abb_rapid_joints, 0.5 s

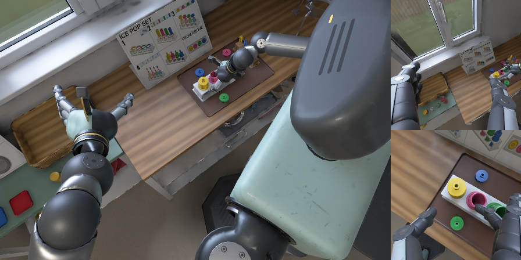R joints -13 48 -6 113 -49 -41 157, 459 -329 917, 46 12 -88, 25 -97 0, 71, tips 0 -45 145, 23 98 133, 0 44 146, -23 99 133. L joints 78 66 -41 144 -67 -12 -160, 498 121 1407, 70 -56 -45, -70 -65 -28, 126, tips 0 76 145, 23 -74 147, 0 -74 147, -23 -74 147. Torso joints 916. Base. Camera 131 212 1902, 25 -28 -93, -83 -56 -6
T_ROB_R: MoveAbsJ [-12.8,48.1,-6.5,112.5,-48.6,-41.3,157.3], vmax, fine, tool0;
T_ROB_R: g_MoveTo 71.3;
T_ROB_R: Set_thumb [0.0,-45.4,145.0];
T_ROB_R: Set_index [23.0,98.2,133.2];
T_ROB_R: Set_middle [0.0,43.6,146.1];
T_ROB_R: Set_ring [-23.0,98.6,132.7];
T_ROB_L: MoveAbsJ [78.4,65.7,-41.5,144.1,-66.7,-12.1,-160.3], vmax, fine, tool0;
T_ROB_L: g_MoveTo 126.1;
T_ROB_L: Set_thumb [0.0,75.8,144.9];
T_ROB_L: Set_index [23.0,-74.1,146.5];
T_ROB_L: Set_middle [0.0,-74.1,146.5];
T_ROB_L: Set_ring [-23.0,-74.1,146.5];
Set_torso [916.4];
Set_base [0.0,0.0,0.0];

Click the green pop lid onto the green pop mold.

T_ROB_R: MoveAbsJ [-26.2,37.1,-2.0,116.9,-30.0,-54.0,150.8], vmax, fine, tool0;
T_ROB_R: g_MoveTo 71.7;
T_ROB_R: Set_thumb [0.0,-45.3,145.1];
T_ROB_R: Set_index [23.0,103.7,127.5];
T_ROB_R: Set_middle [0.0,44.0,146.1];
T_ROB_R: Set_ring [-23.0,102.6,128.8];
T_ROB_L: MoveAbsJ [78.3,65.6,-41.6,143.9,-66.7,-12.2,-160.4], vmax, fine, tool0;
Set_base [0.1,0.0,0.0];
